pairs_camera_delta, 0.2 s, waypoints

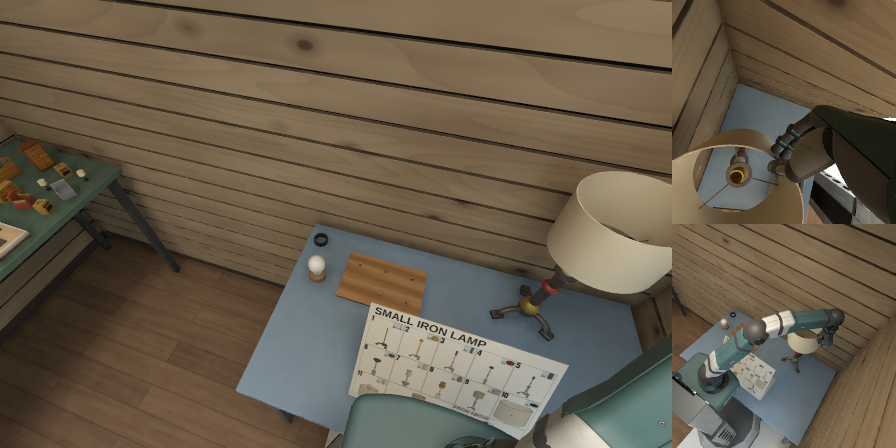R 667 21 561, -44 18 88, 58 81 12, 8, tips 15 30 125, 24 53 126, 6 53 125. Base. Camera 1693, 0 -63 -78

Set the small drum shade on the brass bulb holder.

position x=-2 y=-3 z=+0 rotation rx=-0.5 ry=-0.1 rz=+1.5 grip=-8 thumb thumb_x=+1 thumb_y=+7 thumb_z=-2 index index_x=+0 index_y=-3 index_z=-1 middle middle_x=+0 middle_y=-4 middle_z=-2 | base forward=+0 left=+0 turn_left=+0.0
